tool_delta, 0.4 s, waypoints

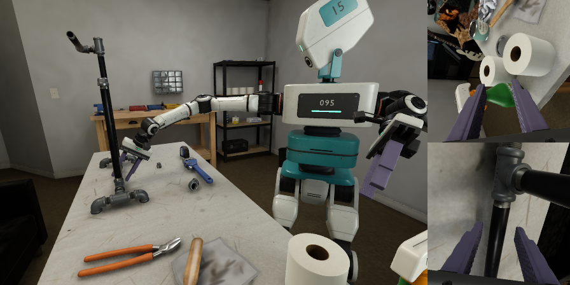R -423 376 857, -55 82 -13, -75 -56 -35, 51. L 322 210 390, -63 54 -56, 12 78 62, 40. Camera 424, -1 26 96, 100 2 0

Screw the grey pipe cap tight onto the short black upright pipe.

R535480418510477516521 L500500500
